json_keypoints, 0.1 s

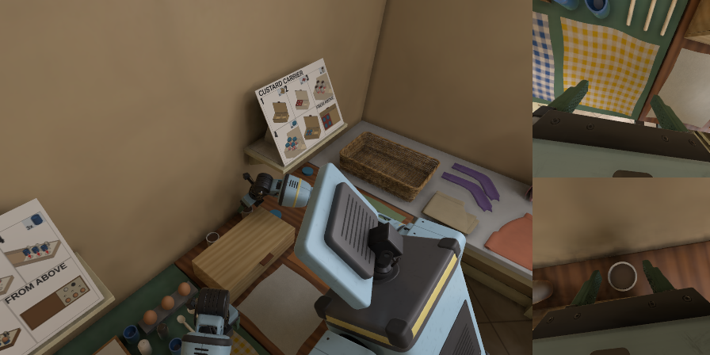R 787 -152 74, 49 2 -87, 5 -100 1, 73. L 401 343 149, 0 0 -100, 0 -100 0, 110. Base. Camera 15 581 1141, 51 -57 -65, -75 -67 0
{"right": {"points": [728.7, -154.0, 179.1, 784.6, -105.4, 73.9, 789.7, -198.1, 74.8]}, "left": {"points": [401.4, 342.5, 268.9, 401.5, 277.6, 148.8, 401.4, 407.6, 148.9]}, "base": [0.0, 0.0, 0.000]}

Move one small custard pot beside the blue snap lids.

{"right": {"points": [728.8, -152.6, 171.1, 784.7, -104.0, 65.9, 789.8, -196.7, 66.8]}, "left": {"points": [401.5, 342.5, 268.9, 401.5, 277.5, 148.9, 401.5, 407.5, 148.9]}, "base": [0.2, -0.1, 0.000]}
